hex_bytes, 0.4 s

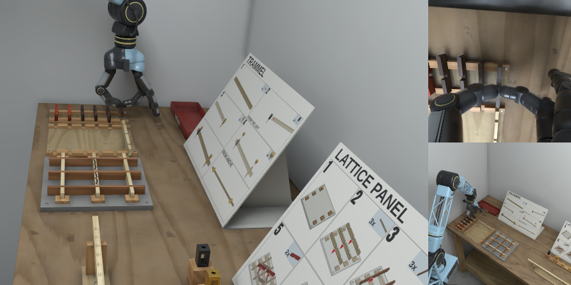R -207 539 1536, 0 100 0, 97 0 24, 0, tips 0 -14 159, 30 95 176, 0 10 160, -30 96 176. Camera 569, 4 38 93, 99 -11 0

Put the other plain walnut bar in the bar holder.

7FC80287382D7E27E6FFF800800800800800800800800800800800800
